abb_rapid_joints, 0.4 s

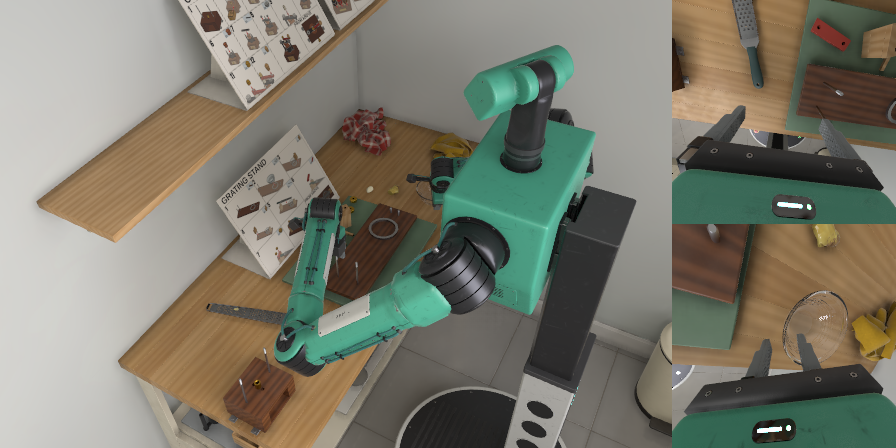R joints -13 46 -14 111 16 -81 -4, 410 -470 51, 20 -34 -92, 48 -78 40, 38. L joints 47 22 -67 104 52 -102 69, 498 47 183, 0 0 -100, 0 -100 0, 110. Torso joints 841. Base. Camera -179 1010 1483, 40 -60 -69, -86 -51 -6
T_ROB_R: MoveAbsJ [-12.9,46.3,-13.6,110.5,16.0,-80.9,-3.9], vmax, fine, tool0;
T_ROB_R: g_MoveTo 37.7;
T_ROB_L: MoveAbsJ [47.0,22.2,-66.7,103.9,52.1,-101.8,69.4], vmax, fine, tool0;
T_ROB_L: g_MoveTo 110.0;
Set_torso [841.1];
Set_base [0.0,0.0,0.0];

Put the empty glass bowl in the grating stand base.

T_ROB_R: MoveAbsJ [-12.2,45.5,-14.4,107.2,15.5,-78.3,-4.6], vmax, fine, tool0;
Set_base [0.1,0.1,0.0];
